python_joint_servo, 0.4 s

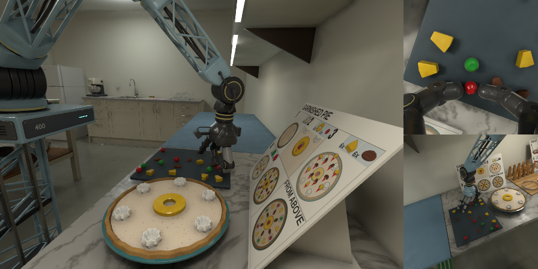R joints 24 50 32 96 -29 44 -90, 758 3 23, -3 8 -100, -34 94 8, 21, tips 0 -23 158, 30 124 157, 0 21 160, -30 124 157. Torso joints 522. Camera 714 -603 305, -4 97 -25, 100 5 3
arm.servo_j([0.419, 0.877, 0.563, 1.676, -0.505, 0.775, -1.565])
arm.gripper.move(0.021)
arm.move_thumb(0.000, -0.023, 0.158)
arm.move_index(0.030, 0.124, 0.157)
arm.move_middle(0.000, 0.021, 0.160)
arm.move_ring(-0.030, 0.124, 0.157)
torso.move(0.522)

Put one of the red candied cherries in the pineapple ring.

arm.gripper.move(0.010)
arm.move_thumb(0.000, -0.020, 0.158)
arm.move_index(0.030, 0.125, 0.157)
arm.move_middle(0.000, 0.013, 0.160)
